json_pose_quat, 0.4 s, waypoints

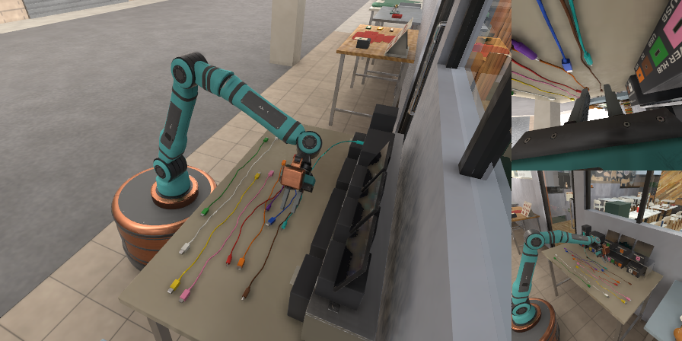R 729 -439 84, -17 -72 -68, 97 -23 0, 27. Camera 773 -1183 783, -17 79 -60, 98 22 1
{"arm": {"position": [0.729, -0.439, 0.084], "rotation": [0.249, 0.718, 0.569, -0.314], "gripper": 0.027}}

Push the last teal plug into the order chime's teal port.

{"arm": {"position": [0.723, -0.440, 0.021], "rotation": [0.250, 0.713, 0.577, -0.310]}}
